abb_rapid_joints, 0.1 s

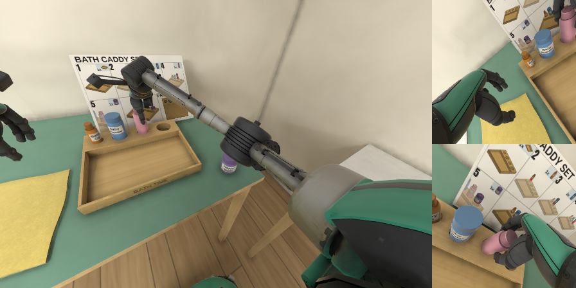R joints 84 12 -52 61 34 -78 37, 724 -69 101, 0 2 -100, 100 -1 0, 39, tips 15 18 124, 24 73 126, 6 71 126, -10 42 56, -22 42 51. L joints 123 55 -103 106 72 -67 56, 592 194 159, 1 0 -100, -100 0 -1, 52, tips 15 -13 125, 24 -80 126, 7 -80 126, -10 -40 66, -21 -40 59. Torso joints 174. Base. Head -31 31. Camera 172 -46 425, 61 -44 -66, -50 -86 11
T_ROB_R: MoveAbsJ [83.6,12.0,-52.0,61.2,34.4,-77.9,37.1], vmax, fine, tool0;
T_ROB_R: g_MoveTo 39.2;
T_ROB_R: Set_thumb [15.0,18.0,124.4];
T_ROB_R: Set_index [24.5,73.5,125.7];
T_ROB_R: Set_middle [6.3,71.0,125.5];
T_ROB_R: Set_ring [-10.4,42.2,56.0];
T_ROB_R: Set_little [-21.9,41.9,50.6];
T_ROB_L: MoveAbsJ [122.6,54.7,-102.9,106.2,71.8,-67.4,56.3], vmax, fine, tool0;
T_ROB_L: g_MoveTo 52.0;
T_ROB_L: Set_thumb [15.0,-13.2,124.6];
T_ROB_L: Set_index [23.6,-80.2,125.8];
T_ROB_L: Set_middle [6.6,-80.1,125.6];
T_ROB_L: Set_ring [-10.2,-40.4,65.8];
T_ROB_L: Set_little [-21.1,-39.6,59.2];
Set_torso [174.4];
Set_base [0.0,0.0,0.0];
Set_head [-30.7,30.8];

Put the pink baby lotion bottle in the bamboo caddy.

T_ROB_R: MoveAbsJ [85.1,12.2,-51.1,61.9,35.1,-80.0,36.5], vmax, fine, tool0;
T_ROB_R: g_MoveTo 56.3;
T_ROB_R: Set_thumb [15.0,7.9,124.4];
T_ROB_R: Set_index [24.0,84.0,125.7];
T_ROB_R: Set_middle [6.3,83.5,125.5];
T_ROB_R: Set_ring [-10.4,41.7,59.5];
T_ROB_R: Set_little [-21.9,40.9,53.6];
T_ROB_L: Set_thumb [14.6,-12.7,124.6];
T_ROB_L: Set_index [24.0,-80.1,125.7];
T_ROB_L: Set_middle [6.5,-80.2,125.5];
T_ROB_L: Set_ring [-10.2,-40.4,65.9];
T_ROB_L: Set_little [-20.8,-39.6,59.1];
Set_base [0.0,-0.1,0.0];
